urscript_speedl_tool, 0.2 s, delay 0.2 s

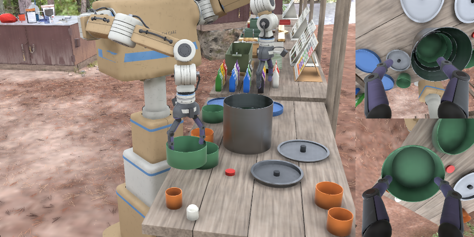R 14 570 1245, 1 100 0, 90 0 44, 95, tips 0 -59 148, 0 52 150. L 336 469 1598, 0 100 0, -55 0 -83, 99, tips 0 58 146, 0 -57 147. Base. Camera 722, -1 36 93, 100 3 0

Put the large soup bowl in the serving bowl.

speedl(in_tool([0.003, -0.170, -0.157, 0.00, 0.00, 0.00]), a=5) # right
rq_move(0) # right
set_thumb([0.000, -0.005, 0.000]) # right
set_index([0.000, 0.020, -0.014]) # right
speedl(in_tool([-0.002, 0.002, -0.001, 0.00, 0.00, 0.00]), a=5) # left
rq_move(55) # left
set_thumb([0.000, 0.000, 0.000]) # left
set_index([0.000, 0.000, 0.000]) # left
set_base([0.000, 0.000, 0.00])
